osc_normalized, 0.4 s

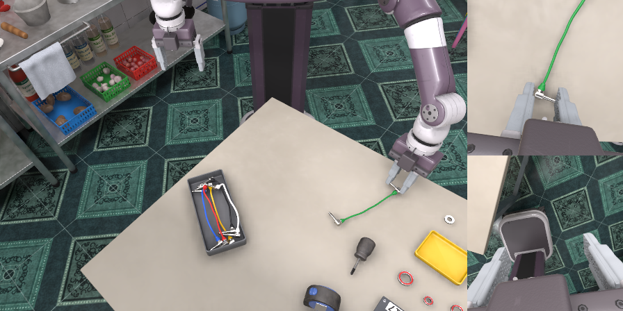R 386 -220 220, 0 0 -100, 0 -100 0, 94. L 603 349 46, 17 -15 -97, -64 -77 1, 28. Camera 1136 94 832, -59 -17 -79, -15 98 -9

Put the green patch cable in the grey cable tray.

[0.002, 0.002, 0.000, 0.000, 0.000, 0.000, -1.00, 0.045, -0.031, -0.165, -0.021, -0.015, -0.041, 0.40]
